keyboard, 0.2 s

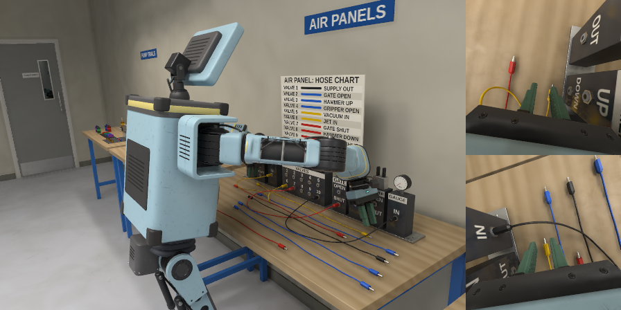R 459 558 1142, 17 93 -34, -87 -2 -49, 27. L 73 556 1771, -18 93 33, 88 0 48, 26. Base. Camera 1471, -1 24 97, 100 5 0

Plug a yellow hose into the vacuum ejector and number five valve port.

R> f3 s1 L> f4 w1
